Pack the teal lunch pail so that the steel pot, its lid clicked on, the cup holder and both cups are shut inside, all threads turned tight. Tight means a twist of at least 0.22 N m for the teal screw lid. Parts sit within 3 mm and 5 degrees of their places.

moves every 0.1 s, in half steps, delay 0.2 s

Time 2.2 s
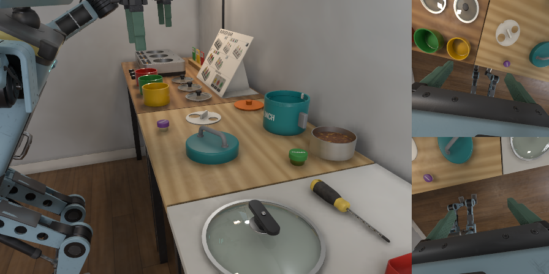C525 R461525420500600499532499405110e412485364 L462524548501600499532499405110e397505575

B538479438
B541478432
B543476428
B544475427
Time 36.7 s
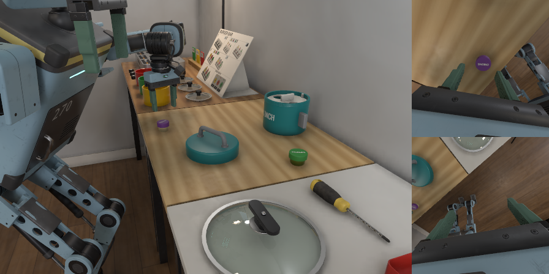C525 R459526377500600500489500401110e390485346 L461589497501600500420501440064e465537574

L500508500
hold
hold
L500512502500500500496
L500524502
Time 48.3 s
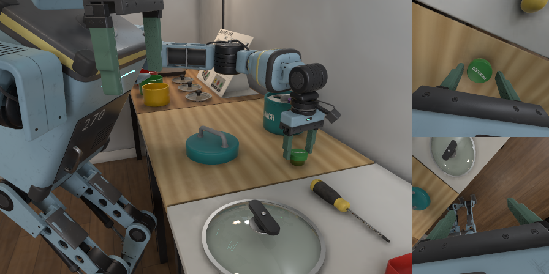C525 R476526349500600500475500403110e403485328 L562602436500600500410500455068e517547498

L500500500500500500477
hold
hold
hold
L500490500
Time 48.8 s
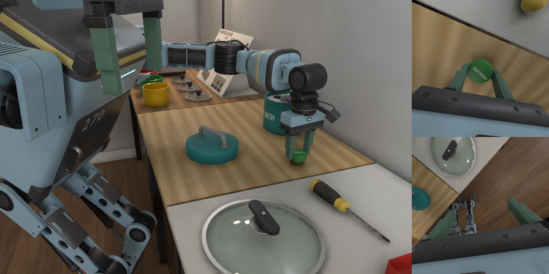C525 R476526349500600500475500403110e403485328 L562602436500600500410500455051e517547498

L500474502500500500495
L501450510
L501424526
L500412548500502500500e502448548
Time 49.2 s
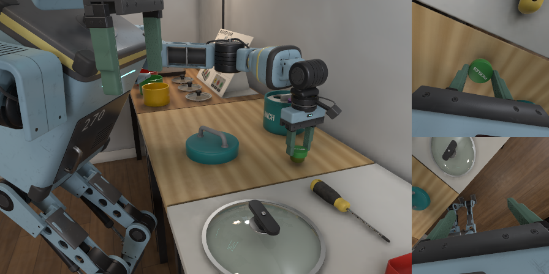C525 R476526349500600500475500403110e403485328 L562598437500600500410500455048e517546499

L500412568e499450564
L500420585e495462577
L501432595
L502440600
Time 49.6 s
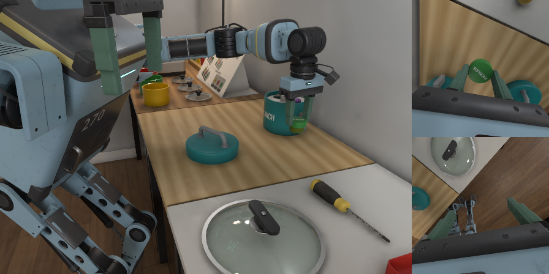C525 R476526349500600500475500403110e403485328 L562579449501600500410501456048e518536509

L500448605500502502500
L501454609
L501462611e477488577
L501474613e471490578
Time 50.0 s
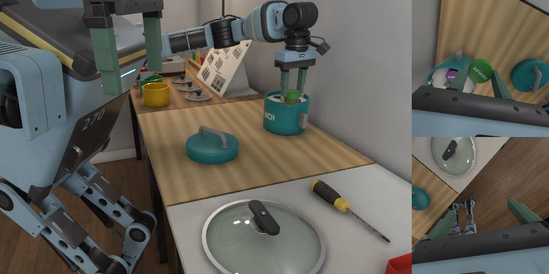C525 R476526349500600500475500403110e403485328 L562567472500600500410500457048e515531527

L501484615e467494576
L501506609
L501530595500502500500
L499546564
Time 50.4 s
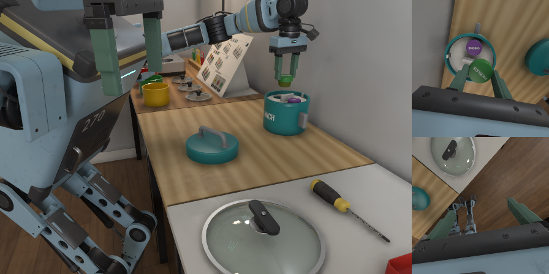C525 R476526349500600500475500403110e403486328 L563562497500600500410500457048e509530544

L499546528
L500532504
hold
L500502500
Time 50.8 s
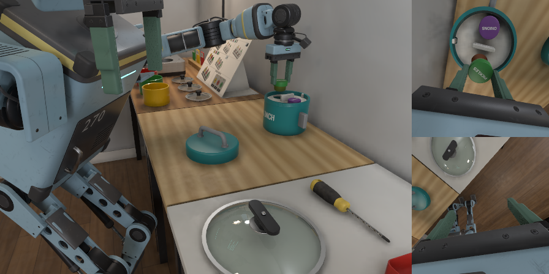C525 R476526349500600500475500403110e403486328 L563571508500600500409500458048e504535555

L500500500
hold
L502506500
L504516502
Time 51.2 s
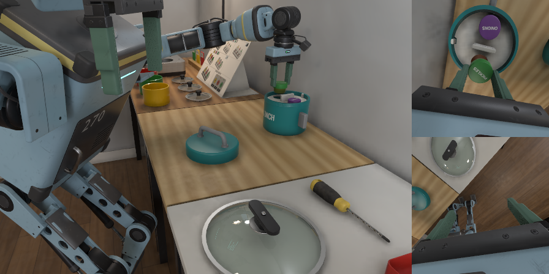C525 R476526349500600500475500403110e403486328 L563572508500600500409500458048e504535555

L504524502
L502526502
L500524500
L498522500
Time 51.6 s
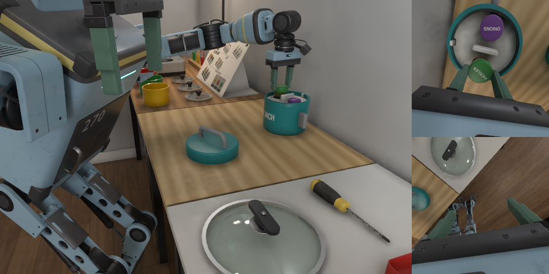C525 R476526349500600500475500403110e403486328 L563576508500600500409500458048e504537555

L498522500
L500520500
L500514500
hold
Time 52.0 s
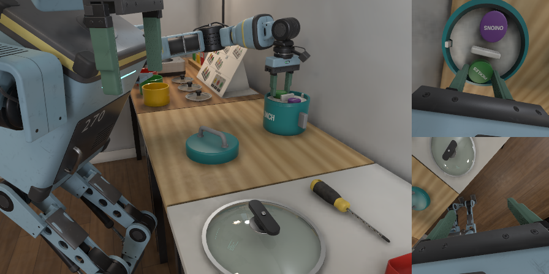C525 R476526349500600500475500403110e403486328 L563581508500600500409500458048e504539556

hold
hold
L500500500
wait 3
L500500500500500500512
hold
hold
